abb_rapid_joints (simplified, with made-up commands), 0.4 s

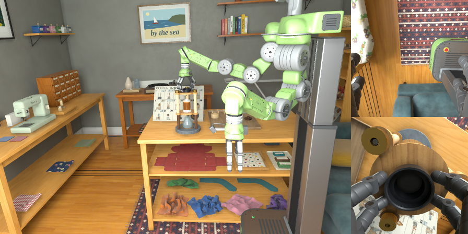R joints 21 37 55 21 118 149 65, 595 -405 308, 0 0 -100, 84 54 0, 57, tips 19 -36 146, 18 36 146, -18 36 146, -18 -36 146. L joints 48 -24 84 59 75 -164 117, 325 475 218, 1 0 -100, 0 -100 0, 126, tips 18 74 147, 18 -74 147, -18 -74 147, -18 74 147. Torso joints 752. Base. Camera 394 1386 685, 15 -94 -31, -99 -14 -5
T_ROB_R: MoveAbsJ [21.0,37.1,55.2,20.6,118.5,149.2,65.0], v10, fine, tool0;
T_ROB_R: g_MoveTo 56.9;
T_ROB_R: Set_thumb [19.3,-36.5,146.0];
T_ROB_R: Set_index [18.4,36.4,146.0];
T_ROB_R: Set_middle [-18.4,35.9,146.0];
T_ROB_R: Set_ring [-18.4,-35.8,145.9];
T_ROB_L: MoveAbsJ [48.0,-24.4,83.8,58.7,74.6,-164.4,116.7], v10, fine, tool0;
T_ROB_L: g_MoveTo 126.1;
T_ROB_L: Set_thumb [18.4,74.0,146.6];
T_ROB_L: Set_index [18.4,-74.1,146.5];
T_ROB_L: Set_middle [-18.4,-74.1,146.5];
T_ROB_L: Set_ring [-18.4,74.1,146.5];
Set_torso [752.4];
Set_base [0.0,0.0,0.0];

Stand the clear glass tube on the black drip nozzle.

T_ROB_R: MoveAbsJ [23.7,37.2,63.6,14.1,114.4,154.1,58.3], v100, fine, tool0;
T_ROB_R: g_MoveTo 69.6;
T_ROB_R: Set_thumb [18.1,-42.4,147.0];
T_ROB_R: Set_index [18.4,43.0,147.0];
T_ROB_R: Set_middle [-18.4,42.6,147.1];
T_ROB_R: Set_ring [-18.4,-42.7,147.0];
T_ROB_L: MoveAbsJ [48.0,-24.6,84.0,58.8,74.6,-164.4,116.7], v10, fine, tool0;
